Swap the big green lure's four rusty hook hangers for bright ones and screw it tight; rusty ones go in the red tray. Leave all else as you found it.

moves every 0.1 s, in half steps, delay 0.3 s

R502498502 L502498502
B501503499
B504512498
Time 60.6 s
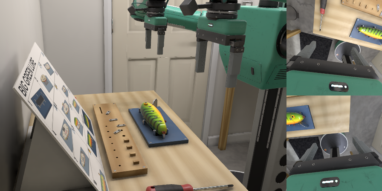C520 R511559519501600501465499594110e499524609 L541551399501600500465500594110e631509381

B509523496
B514534493
B517544491
R502500496 B520552490
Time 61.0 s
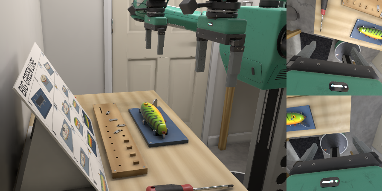C520 R511559518501600500466500594110e499524607 L540550397501600500465500594110e631509379

L504498500 B522557489
B523559488
B523559488
B522557489
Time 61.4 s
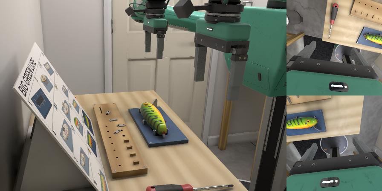C520 R510559502501600501468500595110e500524591 L536551380501600500468500595110e626509359

B521553490
B518547491
B515539491
B511529494
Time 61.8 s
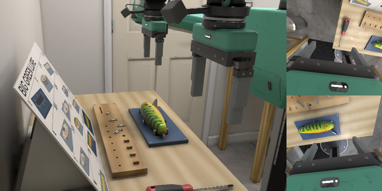C520 R508559475501600501472499596110e502524568 L530551353501600501471500596110e619509333

B506517498
hold
hold
hold
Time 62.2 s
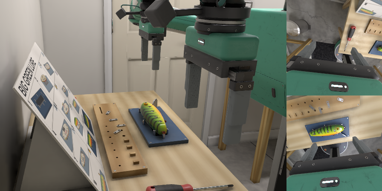C520 R506559462501600501474499596110e502524553 L525551339501600500473500596110e615509314

hold
hold
hold
hold
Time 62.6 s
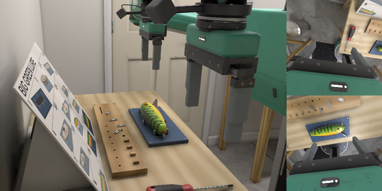C520 R506559463501600500474500597110e502524552 L525550340501600500474500596110e615509313

hold
hold
hold
R508506481500516500460e502484494 L518500497512500505460
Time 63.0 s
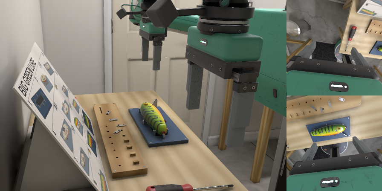C520 R506559462501600501474500596110e502524551 L525550339501600500473500596110e616509313

R513514461500538500460e500472478 L534500495529500510460
R523522434500562502460e494480450 L555496491549500514460
R527530413498582502478e490492429 L569492490564500519465
R528534403498592502500 L577490488570500520500
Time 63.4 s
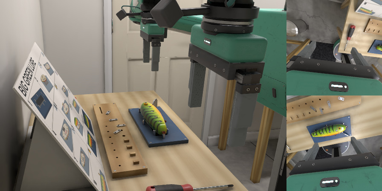C520 R506559461501600501478500598100e502522551 L526550340500600504473497596110e617511312

R526534404496594502500 L573488490568500520500
R526536406496594502500 L558490493553500516500
R528536407496596500500 L538492495535500509500
R528536405496596500500 L518496499518500505500
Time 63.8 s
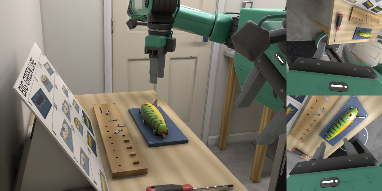C520 R511565444500600501534499594057e501517535 L540549338488589545476454585054e638526308

R526536404496594502500 L508500499
R528536403496594502500e514522407
R530536403494596500500e519524410
R528538403494596500500
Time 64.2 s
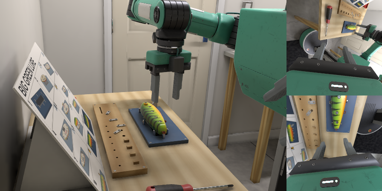C520 R517574421498600500591502540057e501517515 L548547337481571568481429568054e649535309

R526536404494596500500
R528536403494594500500
R528536403494594502500
R528536405494594502500
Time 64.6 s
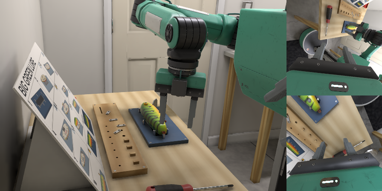C520 R521581403497600499598503479057e506520494 L548547337481571568481429568054e649535309

R527534410494590500500
R520526430494570500500
R514516455496546500500
R508506479498522500500
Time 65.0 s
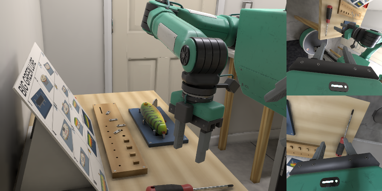C520 R527590380495600499553502415057e515523474 L548547337481571568481429568054e649535309

R503502494
hold
hold
hold
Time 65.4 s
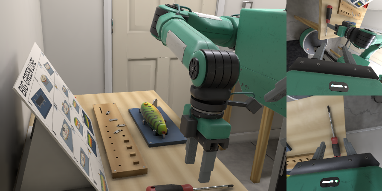C520 R529593372495600499526500404057e522526464 L548547337481571568481429568054e649535309

hold
R504502498 L506502498
R506502498
hold
L504500498
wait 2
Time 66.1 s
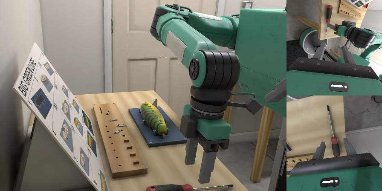C520 R530593372494600499527500404057e522526463 L548547337481571568481429568054e649535309

R498512500500502502500
R494526498
R492540499
R494544498
R498542500
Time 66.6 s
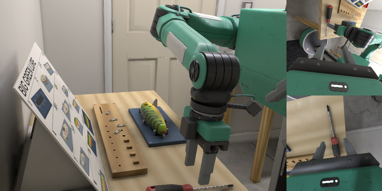C520 R529595372494600499526500403057e522526463 L548547337481571568481429568054e649535309

R500536500
R502526498
R502516500
R502508500
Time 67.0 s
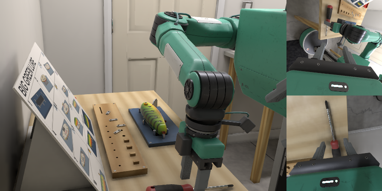C520 R528603372494600499526500403057e522531463 L548547337481571568481429568054e649535309

hold
hold
hold
R502500500500500500460
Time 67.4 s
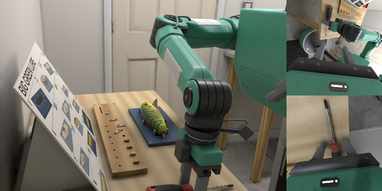C520 R527607372494600499526500403057e522533463 L548547337481571568481429568054e649535309

R502500500500500500460
R502500498500500500460
R504500498500500500473
hold
hold
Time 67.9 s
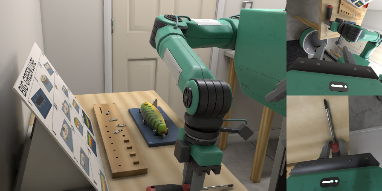C520 R527607372494600499526500403027e522533463 L548547337481571568481429568054e649535309

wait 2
R502482500
R502462500
R502436502498496502500
R505418508494486500500
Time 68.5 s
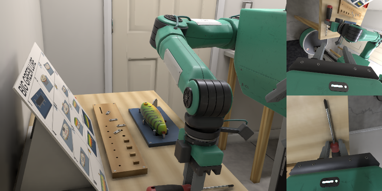C520 R528607371494600499526500403027e522533463 L548547337481571568481429568054e649535309

R506420520484464501500
R505434532474440502500
R505450540468428503500
R507458542466424505500 L502502502
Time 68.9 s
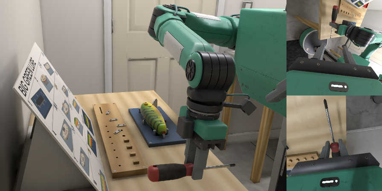C520 R528592373494600494534497406027e521526466 L549547336481571568481429568054e649535309

R510464543465426509500 L497502516
R507466542463428513500 L493500537
R506466544461430517500 L483500566
R508464544460432523500 L475500588
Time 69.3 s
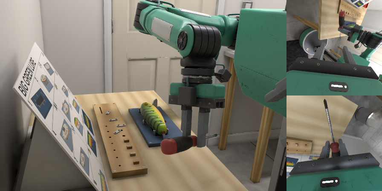C520 R529581381500595468577480440027e509523485 L548547337481571568481429568054e649535309

R508464544458434526500 L472500601e453468496
R509466539460438525500 L472500603e450464496
R508474529468452521500 L474498600e444460499
R506484520479470514500 L476500594
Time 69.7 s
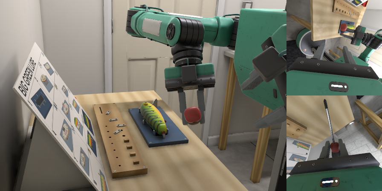C520 R530573391509582444598484493027e500529508 L544547353481571568481429568054e646534308

R505492508491484507500 L482500572
L490500545502500500500
L496498520
L500500506
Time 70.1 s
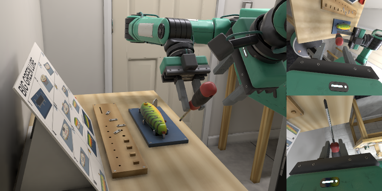C520 R530569397518571432597498524027e498537523 L538547372482571568480430568054e638527308

hold
L504500498
hold
hold
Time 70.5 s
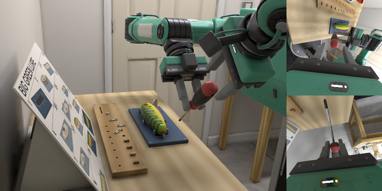C520 R531568397519571432596499527027e498537523 L536547379482571568480429568054e634525308

hold
hold
L502498498
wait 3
L501514512
L498528526
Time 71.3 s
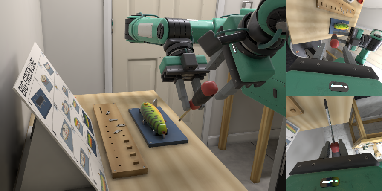C520 R531568397519571432596499526027e498537523 L536547379482571568480429568054e634525308

L491544539
L488554549
L490552549e452484504
L493544541
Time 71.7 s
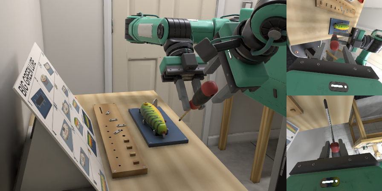C520 R531568397519571432596499526027e498537523 L535551383482571568480429568054e633525308

L496530528
L497520516500500500500
hold
hold
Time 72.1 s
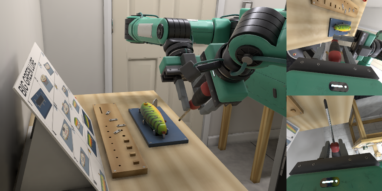C520 R530568397519571432596499526027e498537523 L533560392482571568480429568054e626523308

hold
L504500500500500500460
L504500500500500500460
L504500498500500500460
L504500498500500500490
